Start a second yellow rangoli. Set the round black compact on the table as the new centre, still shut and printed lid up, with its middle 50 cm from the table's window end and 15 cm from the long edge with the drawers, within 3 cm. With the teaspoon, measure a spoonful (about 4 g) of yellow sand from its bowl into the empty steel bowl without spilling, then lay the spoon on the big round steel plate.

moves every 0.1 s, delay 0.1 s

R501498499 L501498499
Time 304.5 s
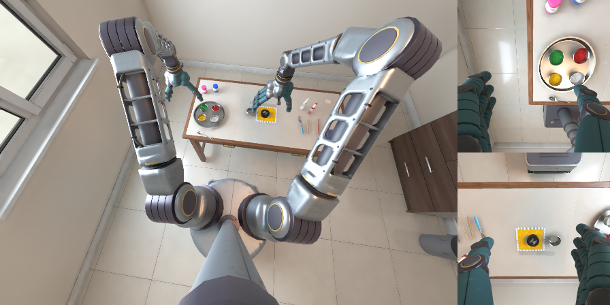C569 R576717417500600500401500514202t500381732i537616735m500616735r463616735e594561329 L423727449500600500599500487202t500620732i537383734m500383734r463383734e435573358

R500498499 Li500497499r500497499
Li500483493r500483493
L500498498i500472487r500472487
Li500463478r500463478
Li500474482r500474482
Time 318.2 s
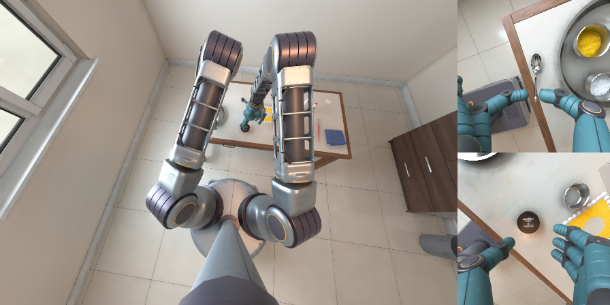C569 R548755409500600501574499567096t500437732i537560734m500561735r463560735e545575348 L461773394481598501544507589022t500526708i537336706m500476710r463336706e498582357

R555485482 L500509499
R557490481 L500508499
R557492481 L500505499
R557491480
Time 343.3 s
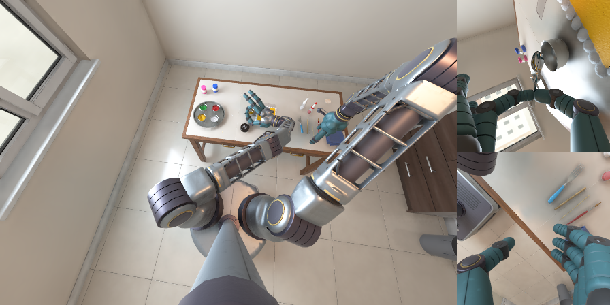C569 R657737374500600500574500567096t500437732i537560734m500561735r463560735e614562317 L538760437419528551505591458000t500515708i537346714m500491710r463345714e550669324

hold
hold
L498497498500499498500
L497496498500498495500
L498494496499497489500
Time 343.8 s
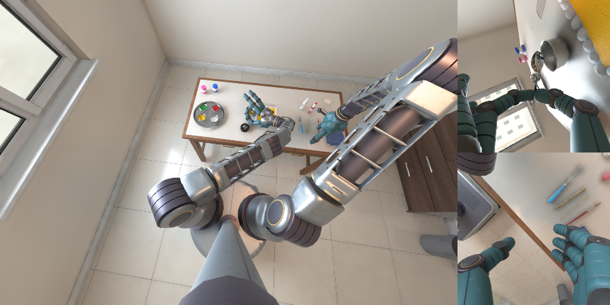C569 R657737374500600500574500567096t500437732i537560734m500561735r463560735e614562317 L538761437419529551506591458000t500515708i537346714m500491710r463345714e550668323

L498493494498496484500
L499490492497495480500
L498491492497494479500
L498491492497494479500
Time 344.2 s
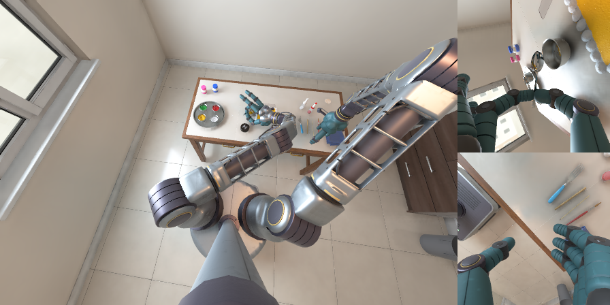C569 R657737374500600500574500567096t500437732i537560734m500561735r463560735e614562317 L537760436423544547524587457000t500515708i537346714m500491710r463345714e555649323

L496493493496495480500e490442515
L488493497494499483500
L476495500492504486500
L464498503490509489500
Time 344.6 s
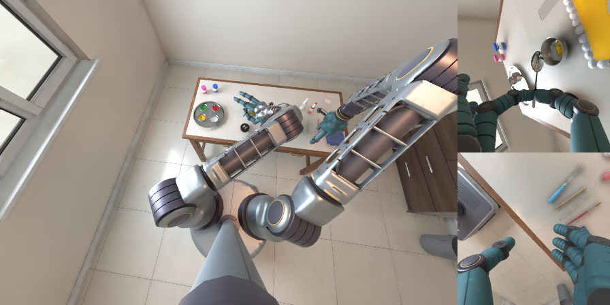C569 R657738374500600500574500567096t500437732i537560734m500561735r463560735e614563317 L536758434436565541548576455000t500515708i537346714m500491710r463345714e553624326

L457499505489512490500
L454499507488514491500
L454499507488514492500
L454499507489514492500
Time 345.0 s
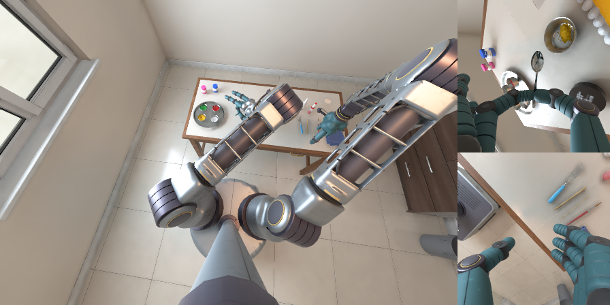C569 R657738374500600500574500567096t500437732i537560734m500561735r463560735e615563317 L522759436453579540548561437000t500515708i537346714m500491710r463345714e543603333

L455499507489514492500
L454500507489514492500
L455500508489514492500
L455501508489513492500
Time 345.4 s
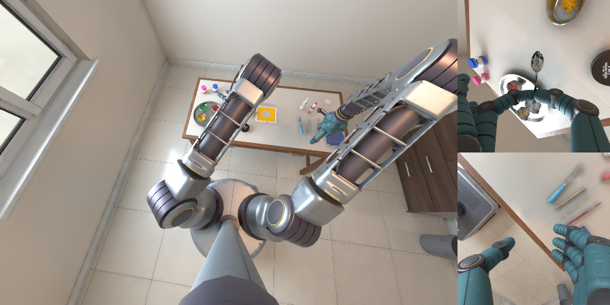C569 R658738374500600500574500567096t500437732i537560734m500561735r463560735e615563317 L505760439469588535538545419000t500515708i537346714m500491710r463345714e522589347

L458500508489513491500e406489539
L460501508489512492500e407496533
L461501508490512492500e408503528
L462500508490511492500e410509523
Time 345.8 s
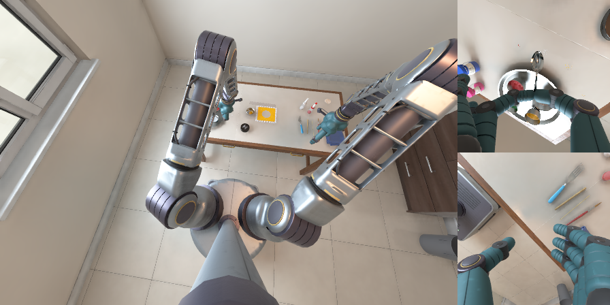C569 R658737373500600500574500567096t500437732i537560734m500561735r463560735e615563317 L489761442485595527524530408000t500515708i537346714m500491710r463345714e489582360

L462500508490511492500e413515518
L463501508490512492500e419521514
L461502508490513492500e425526510
L460501508490513491500e434530508
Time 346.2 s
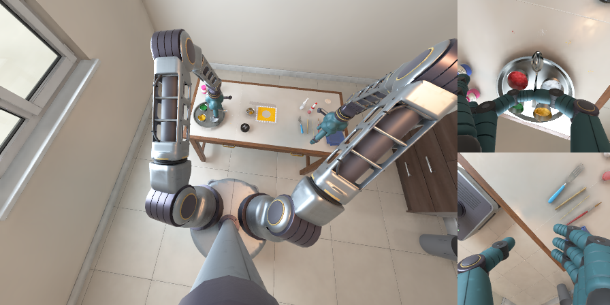C569 R658737373500600500574500567096t500437732i537560734m500561735r463560735e616563317 L475761445496599515509515402000t500515708i537346714m500491710r463345714e457586367

L468501506492509492500e451527505
L480500504495505494500
L493500501498502497500
hold
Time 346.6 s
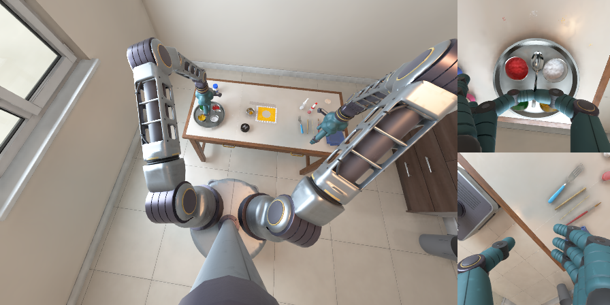C569 R659737373500600500574500567096t500437732i537560734m500561735r463560735e616563317 L463762447507600504495504400000t500515708i537346714m500491710r463345714e437594368

hold
L500499498
hold
L499498499
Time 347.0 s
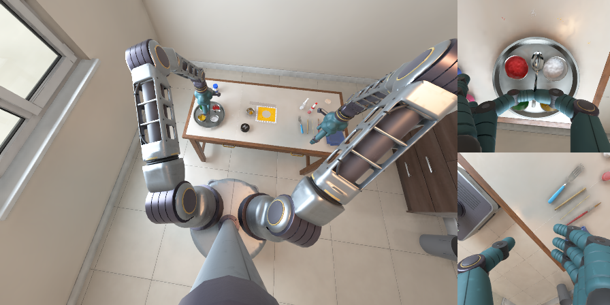C569 R658737373500600500574500567096t500437732i537560734m500561735r463560735e616563317 L462762448508600503495504400000t500515708i537346714m500491710r463345714e435595369

hold
R499498499 L501498500
hold
hold
hold
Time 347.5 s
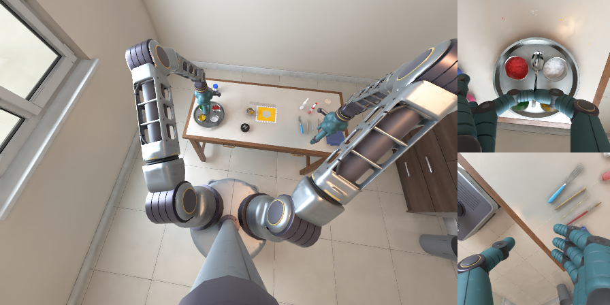C569 R658737373500600500574500567096t500437732i537560734m500561735r463560735e616563317 L463762448508600503495504400000t500515708i537346714m500491710r463345714e436595369

L499500499
L499503499
L499511500
L499518501499501500500
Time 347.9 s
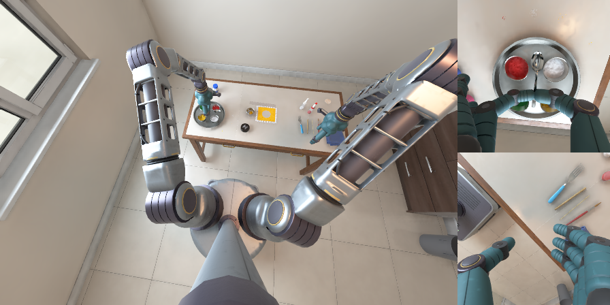C569 R658737373500600500574500567096t500437732i537560734m500561735r463560735e616563317 L463763448508600503495504400000t500515708i537346714m500491710r463345714e436595369

L499523501
L499523501
L499521500
L499517499
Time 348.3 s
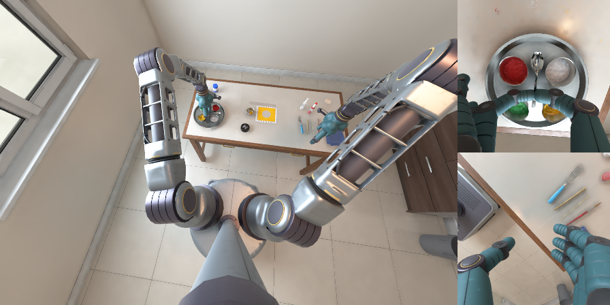C569 R658737373500600500574500567096t500437732i537560734m500561735r463560735e616563317 L462773448508600501494502400000t500515708i537346714m500491710r463345714e437603371

L499512499
L500508499
hold
L499500500
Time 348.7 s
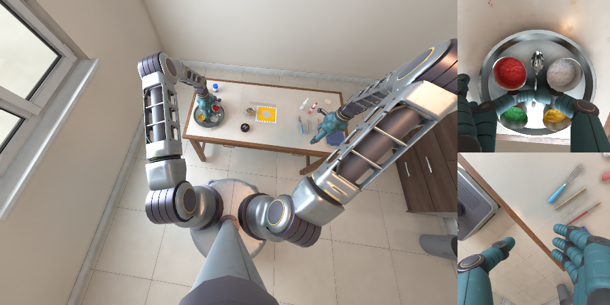C569 R658737373500600500574500567096t500437732i537560734m500561735r463560735e616563317 L462778448508600502494502400000t500515707i537346714m500491710r463345714e437608373

L499499499
hold
hold
Lt500499499m500503499
Lm500501500
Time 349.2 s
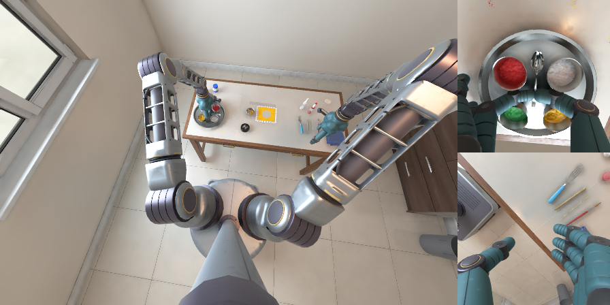C569 R658737373500600500574500567096t500437732i537560734m500561735r463560735e616563317 L462778448508600502494503400000t500515707i537346714m500491710r463345714e437608373

Lt500501500m500499500
Lt500501500m500499500
Lt500503500i500498499m500495500r500498499
Lt500509501i500494496m500490500r500495496
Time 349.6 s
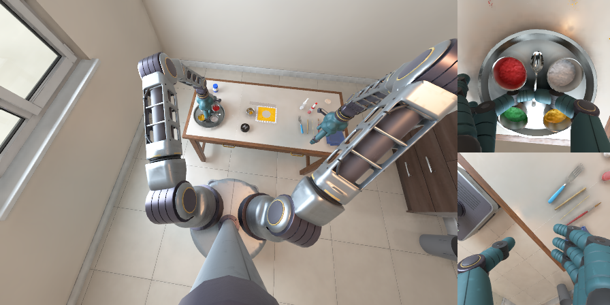C569 R658737373500600500574500567096t500437732i537560734m500561735r463560735e616563317 L462779448508600502494503400000t500516708i537346714m500489710r463345714e437608373

Lt500507500i500493495r500494495
Li500494495r500494495
hold
Li500498498r500498498
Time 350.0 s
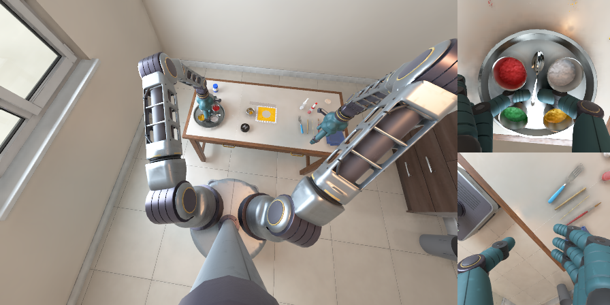C569 R658737373500600500574500567096t500437732i537560734m500561735r463560735e616563317 L462779448508600502494503400014t500523708i537338709m500480710r463338709e437608373

hold
Lr500499499
Lr500495495
hold
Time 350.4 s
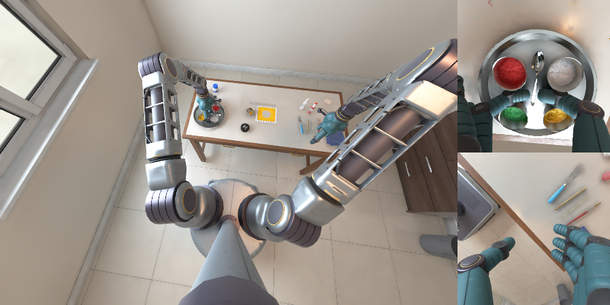C569 R658737373500600500574500567096t500437732i537560734m500561735r463560735e616563317 L462779448508600502494503400016t500524708i537336707m500480711r463340710e437608373

Lr500495496
L499496499r500495495
L499492499r500498498
L500485499
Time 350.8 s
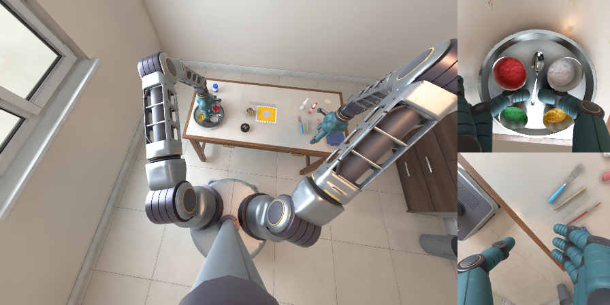C569 R658737373500600500574500567096t500437732i537560734m500561735r463560735e616563317 L462778448508600502494503400016t500524708i537336707m500480711r463336706e437608373

L500478499
L500469498
L499461495
L497455486
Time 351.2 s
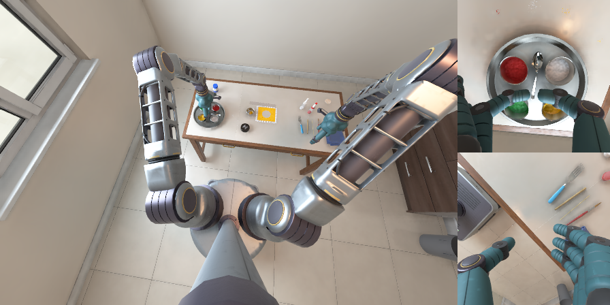C569 R658737373500600500574500567096t500437732i537560734m500561735r463560735e616563317 L462769448508600503494504400016t500524708i537336707m500480711r463336707e437602371

L495453475
L494452467
L495453465
L495462470
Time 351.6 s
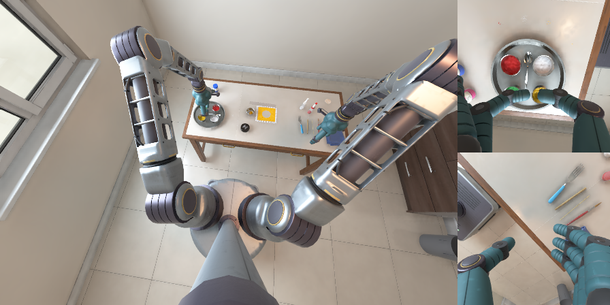C569 R658737373500600500574500567096t500437732i537560734m500561735r463560735e616563317 L461750439508600505494505400016t500524708i537336707m500480711r463336707e434583363

L496473478
L497487488
hold
L499499499
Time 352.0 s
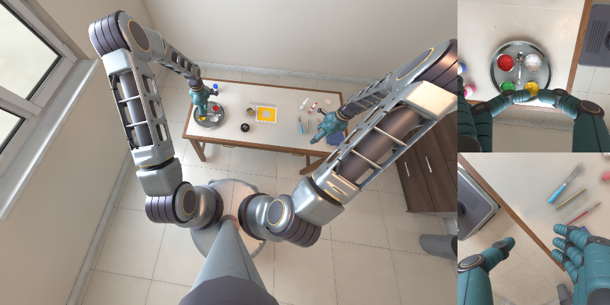C569 R658737374500600500574500567096t500437732i537560734m500561735r463560735e616563317 L460741431508600504494504400016t500524708i537336707m500480711r463336707e432570356

hold
hold
hold
L499499499
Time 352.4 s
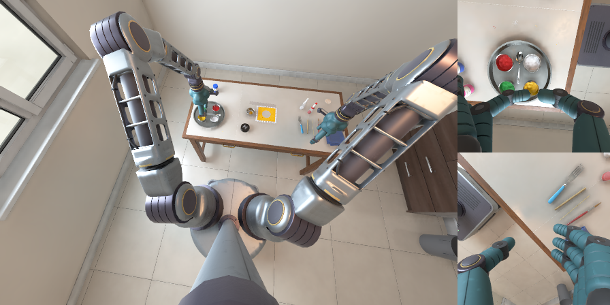C569 R658737373500600500574500567096t500437732i537560734m500561735r463560735e616563317 L460741431508600502494503400016t500524708i537336707m500480711r463336707e432571356

L499500499
hold
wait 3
L500498499
hold
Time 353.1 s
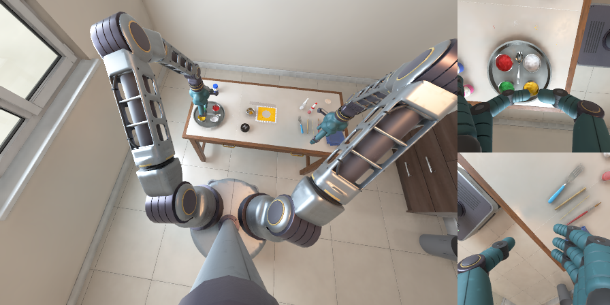C569 R658737373500600500574500567096t500437732i537560734m500561735r463560735e616563317 L460741431508600502494503400016t500524708i537336707m500480711r463336707e432571356

hold
hold
hold
hold
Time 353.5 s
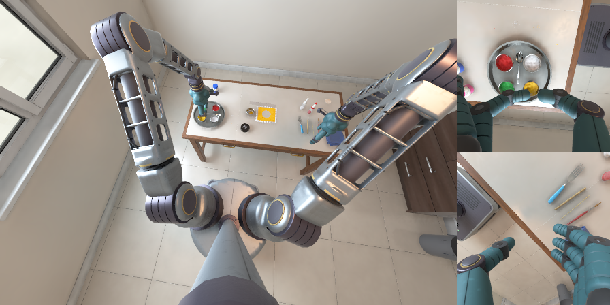C569 R658737373500600500574500567096t500437732i537560734m500561735r463560735e616563317 L460741431508600502494503400016t500524708i537336707m500480711r463336707e432571356

hold
hold
hold
hold
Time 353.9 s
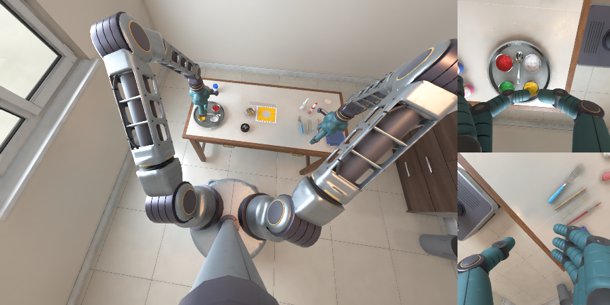C569 R658737373500600500574500567096t500437732i537560734m500561735r463560735e616563317 L460741431508600502494503400016t500524708i537336707m500480711r463336707e432571356

done
